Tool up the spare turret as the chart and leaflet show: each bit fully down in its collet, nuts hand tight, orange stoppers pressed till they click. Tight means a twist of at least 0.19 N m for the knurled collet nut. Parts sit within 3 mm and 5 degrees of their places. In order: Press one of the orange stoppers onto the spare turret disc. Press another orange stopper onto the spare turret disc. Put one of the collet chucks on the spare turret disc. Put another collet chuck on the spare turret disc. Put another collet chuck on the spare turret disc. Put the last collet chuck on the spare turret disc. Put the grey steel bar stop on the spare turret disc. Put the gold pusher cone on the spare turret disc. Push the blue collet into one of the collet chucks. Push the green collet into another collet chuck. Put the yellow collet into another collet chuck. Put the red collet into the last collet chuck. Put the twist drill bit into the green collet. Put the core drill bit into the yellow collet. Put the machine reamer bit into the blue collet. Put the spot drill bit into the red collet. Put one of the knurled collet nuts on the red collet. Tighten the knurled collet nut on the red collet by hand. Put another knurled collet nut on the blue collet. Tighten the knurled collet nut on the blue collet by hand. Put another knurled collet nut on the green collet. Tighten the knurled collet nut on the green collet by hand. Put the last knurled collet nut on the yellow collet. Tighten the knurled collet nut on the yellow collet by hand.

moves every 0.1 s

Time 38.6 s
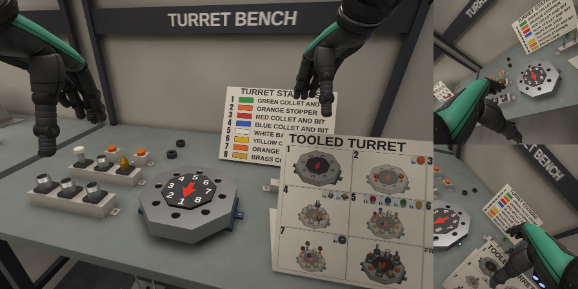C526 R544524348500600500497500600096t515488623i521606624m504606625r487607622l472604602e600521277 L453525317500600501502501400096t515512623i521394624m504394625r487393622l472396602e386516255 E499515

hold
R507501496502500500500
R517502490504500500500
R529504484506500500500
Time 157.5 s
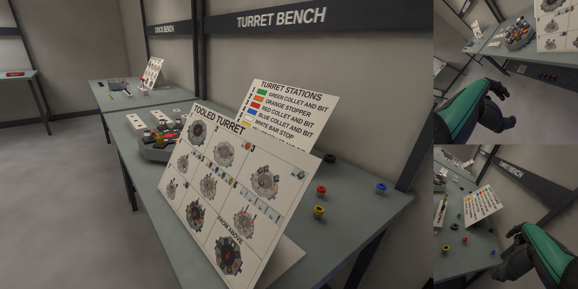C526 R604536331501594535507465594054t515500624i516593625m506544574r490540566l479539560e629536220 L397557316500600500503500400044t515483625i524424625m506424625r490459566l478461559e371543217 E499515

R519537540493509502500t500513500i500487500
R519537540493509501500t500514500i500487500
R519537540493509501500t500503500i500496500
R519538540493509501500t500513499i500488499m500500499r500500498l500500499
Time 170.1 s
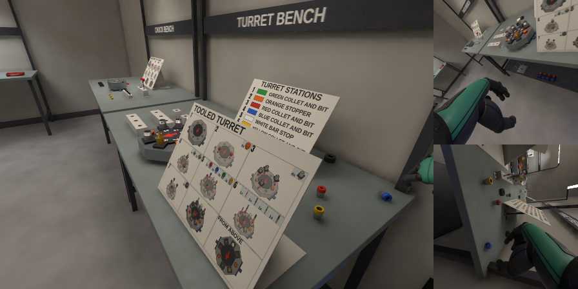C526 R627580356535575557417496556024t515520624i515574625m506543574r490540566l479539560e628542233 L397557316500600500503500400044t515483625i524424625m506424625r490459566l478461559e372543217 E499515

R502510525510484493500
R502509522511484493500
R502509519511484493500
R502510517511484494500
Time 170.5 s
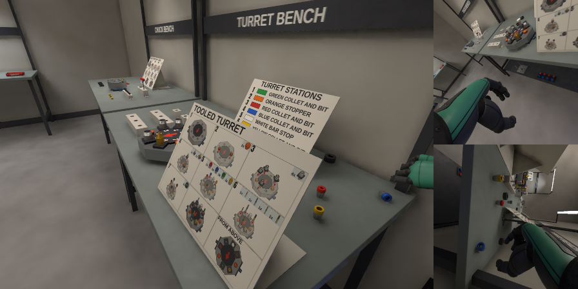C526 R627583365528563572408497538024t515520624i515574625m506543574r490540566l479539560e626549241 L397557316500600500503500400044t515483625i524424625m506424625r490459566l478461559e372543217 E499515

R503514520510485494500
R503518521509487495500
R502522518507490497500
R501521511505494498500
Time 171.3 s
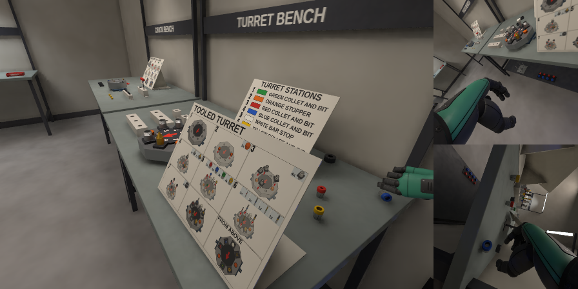C526 R628593375515550586401500517024t515520624i515574625m506543574r490540566l479539560e618560254 L397557316500600500503500400044t515483625i524424625m506424625r490459566l478461559e372543217 E499515

R500500500
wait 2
R500509500500503500500
R501518500500505501500e500504497
R501520500e498505499
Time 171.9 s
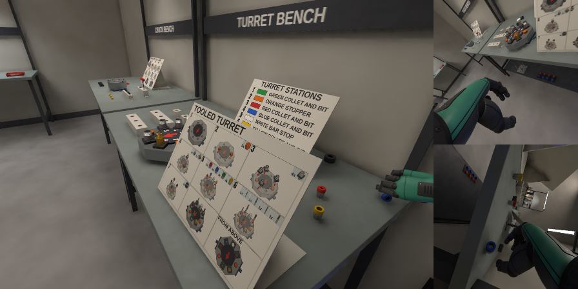C526 R628597375518550585402499521024t515520624i515574625m506543574r490540566l479539560e618561253 L397557316500600500503500400044t515483625i524424625m506424625r490459566l478461559e372543217 E499515

R501516500501501500500e497505502
R499514500e497506503
R500513500
R500508500
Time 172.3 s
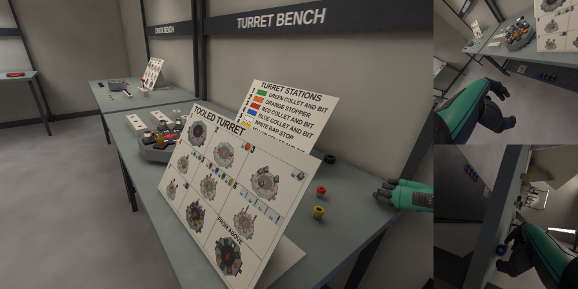C526 R628604375518549585402499522024t515520624i515574625m506543574r490540566l479539560e617564254 L397558316500600500503500400044t515483625i524424625m506424625r490459566l478461559e372543217 E499515

hold
R500500500
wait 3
Rt500505500i500496500
hold
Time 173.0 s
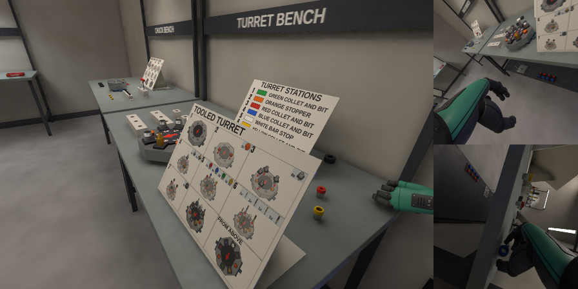C526 R628605376518549585402499522023t515520624i515574625m506543574r490540566l479539560e616564254 L397558316500600500503500400044t515483625i524424625m506424625r490459566l478461559e372543217 E499515

Ri500496500
Rt500504500i500496500
Rt500504500i500496500
Rt500504500i500496500
Rt500504500i500496500
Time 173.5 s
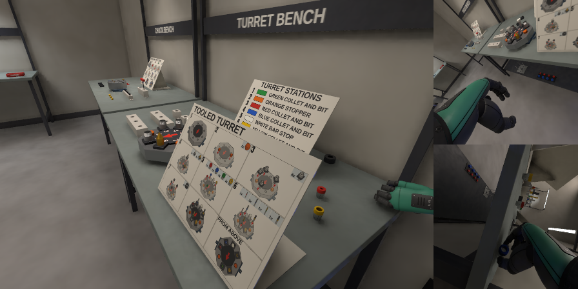C526 R628605376518549585402499522014t515527624i515568625m506543574r490540566l479539560e616564254 L397558316500600500503500400044t515483625i524424625m506424625r490459566l478461559e372543217 E499515

Rt500504500i500496500
Rt500504500i500496500
Rt500502499i500498499
Rt500506498i501494498m500500498r500500499l500500499
Rt501511497i502489497m500500497r500500497l500500497
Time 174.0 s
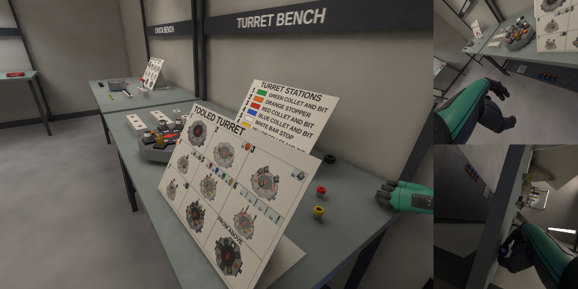C526 R628605376518549585402499522010t515529624i515565625m506543574r490540566l479539559e616564254 L397558316500600500503500400044t515483625i524424625m506424625r490459566l478461559e372543217 E499515

R500496500t501512496i502488497l501500497
R500489500t501512497m500500497r500500497
R500484500m500500497r500500497l501501498
R500482500t501512497m500500497l500500498
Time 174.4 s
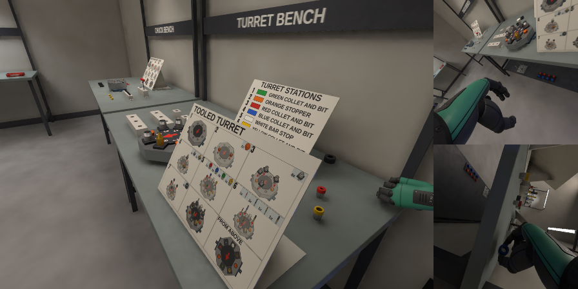C526 R628601376518549585402499522009t515530624i516564625m507544570r491540562l479540556e617563253 L397558316500600500503500400044t515483625i524424625m506424625r490459566l478461559e372543217 E499515

R500483500m500500497r500500497l500500498
R500484500m500500497r499500497l500500498
R500487499
Rm500500497r500501498l500501498
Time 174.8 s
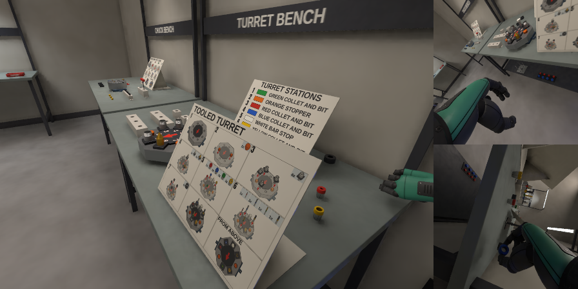C526 R628595376518549585402499522009t515531624i516565625m507544567r490540559l479540554e619560253 L397558316500600500503500400044t515483625i524424625m506424625r490459566l478461559e372543217 E499515

hold
hold
R495488496497504504500m500501498r499501499l500501499
R490477491494509508500
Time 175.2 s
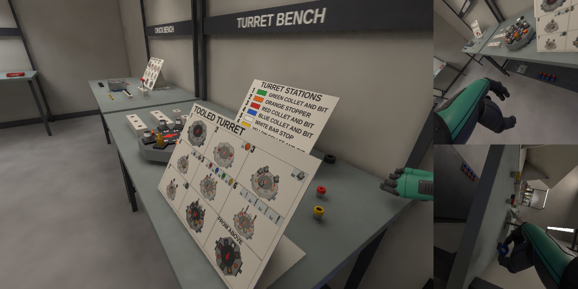C526 R627593375519551584403498523009t515531624i516565625m507544564r490541557l479541552e619559251 L397558316500600500503500400044t515483625i524424625m506424625r490459566l478461559e371543217 E499515

R487471488492512511500
R487473489492513512500r500501499l500500499
R489476492491513512500
R491480495491512513500
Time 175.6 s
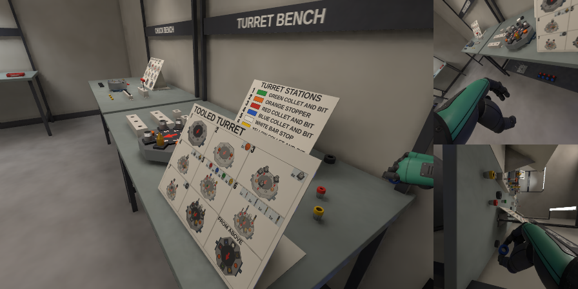C526 R623584371524562575409488539009t515531624i516565625m507545563r490542557l478542551e624551245 L397558316500600500503500400044t515483625i524424625m506424625r490459566l478461559e372543217 E499515

R493485499493512513500
R494490501494512513500
R497497504496510510500
R500503506497507507500
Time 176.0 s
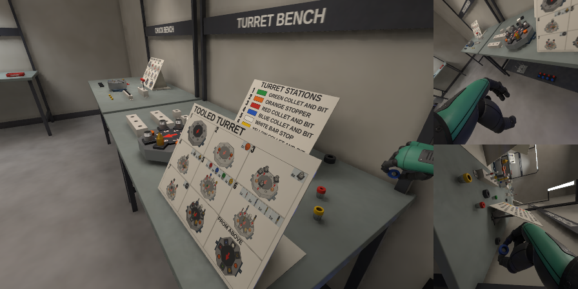C526 R620579370523574563420477556009t515531624i516565625m507545563r490542556l478541551e624549245 L397558316500600500503500400044t515483625i524424625m506424625r490459566l478461559e372543217 E499515

R501504505498504504500
hold
hold
hold
hold
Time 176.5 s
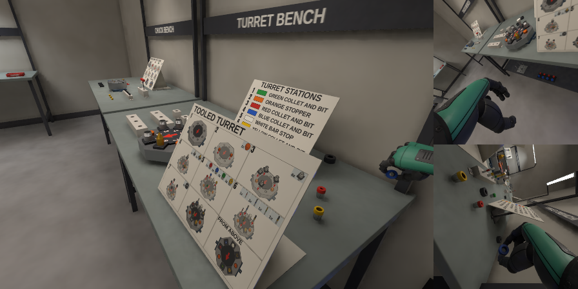C526 R620580371522576561424475560009t515531624i516565625m507545563r490542556l478541551e624550246 L397558316500600500503500400044t515483625i524424625m506424625r490459566l478461559e372543217 E499515

hold
R500496500 L500497499
R500491500501500500500e499494499 L500491499e500488497
R500484499e498491499 L499485499e500478495
R500479498e496487500 L499480498501500500500e500472494
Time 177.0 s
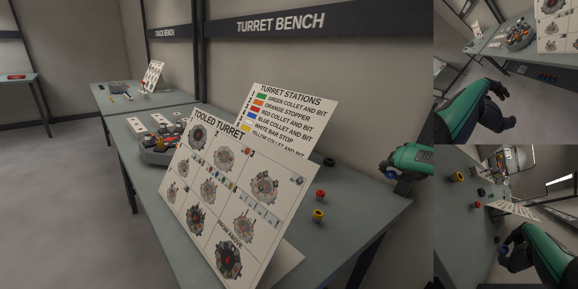C525 R620580373522576561424474560009t515531624i516565625m507545563r490542556l478541551e623551247 L397557317500600500503500400044t515483625i524424625m506424625r490459566l478461559e371541217 E499515

R500478498e495486501 L499478498e500471495
R500473500e495483501 L500473499e500468497
R500473500e495484502 L500474500e500470499
R500476500e495485501 L500476500e500474499
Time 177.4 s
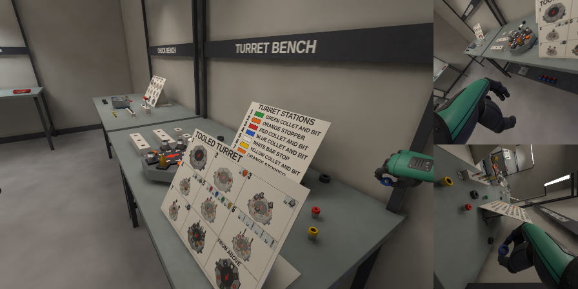C523 R620580378522576561424474560009t515531624i516565625m507545563r490542556l478541551e621556253 L397558322500600501503501400044t515483625i524424625m506424625r490459566l478461559e371540221 E499515

R500478500e495485501 L500478500e500475499
R500479500e495484501 L500479500e500476499
R500480500e495484501 L499480500e500477499
R499481500e495484501 L499480500e500477498
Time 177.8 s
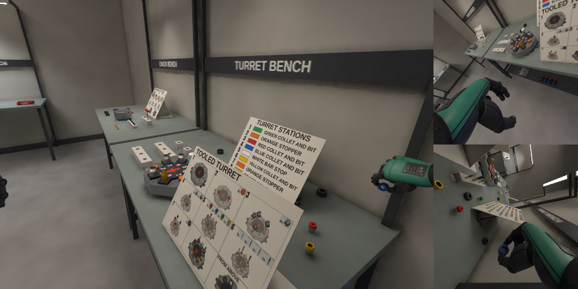C521 R620581382522576561424474560009t515531624i516565625m507545563r490542556l478541551e619558257 L397559326500600501503501400044t515483625i524424625m506424625r490459566l478461559e371539225 E499515

R500480500e495483501 L500480500500500501500e500476498
R500477500e495482501 L500478500e500476499
R500479499e495482501 L500478500e500477499
R500479499e495482501 L500478500e500477499
